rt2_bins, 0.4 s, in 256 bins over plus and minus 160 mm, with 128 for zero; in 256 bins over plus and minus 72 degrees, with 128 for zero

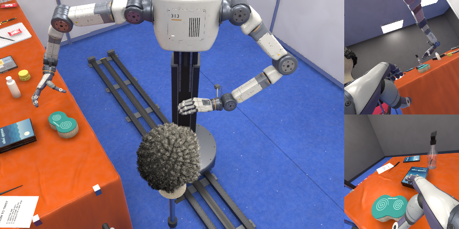R 199 -684 880, 57 52 -64, 67 -74 -1, 96, tips 15 -31 111, 21 124 112, 4 125 113, -12 125 110, -29 121 89. L 239 3 876, 4 -78 -63, -30 59 -75, 63, tips 15 -8 124, 21 -85 125, 4 -86 126, -13 -86 122, -27 -87 110. Base. Camera 1389 13 2113, -67 -4 -74, -5 100 -1

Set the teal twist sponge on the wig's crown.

0 128 128 128 128 128 128 0 128 128 128 128 128 128 128 128 128 128 128 128 128 128 128 128 128 128 128 128 128 87 128 128 128 128 128 128 128 128 128 128 128 128 128 128 128 77 94 139
